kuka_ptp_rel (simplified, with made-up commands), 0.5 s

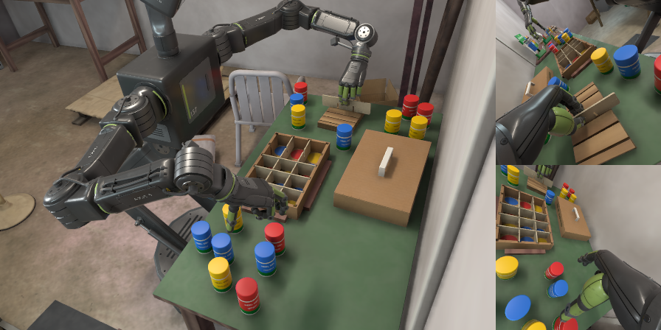R joints 93 77 -73 97 111 -77 -29, 451 -361 182, 0 0 -100, 65 76 0, 96, tips 15 -12 123, 24 105 124, 6 106 125, -10 40 67, -22 39 60. L joints 98 63 -105 78 136 -79 -88, 461 331 61, -1 -6 -100, 9 99 -7, 0, tips 15 -41 124, 24 -53 126, 7 -54 125, -10 -41 64, -21 -39 57. Torso joints 309. Base. Camera 750 -857 821, -39 65 -65, 89 44 -10

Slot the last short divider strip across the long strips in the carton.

R: PTP_REL {A1 0.09, A2 -0.07, A3 0.05, A4 -0.08, A5 0.01, A6 -0.14, A7 0.04}
L: PTP_REL {A1 8.98, A2 -0.23, A3 -0.32, A4 7.99, A5 0.74, A6 -0.01, A7 11.57}
L: SET_thumb({thumb_x 0.0, thumb_y -1.0, thumb_z -0.4})
L: SET_index({index_x -0.5, index_y 1.3, index_z -0.4})
L: SET_middle({middle_x -0.8, middle_y 2.1, middle_z -0.7})
L: SET_ring({ring_x 0.1, ring_y 0.0, ring_z -3.9})
L: SET_little({little_x 0.1, little_y -0.8, little_z -3.6})
SET_torso({t1 -0.9})
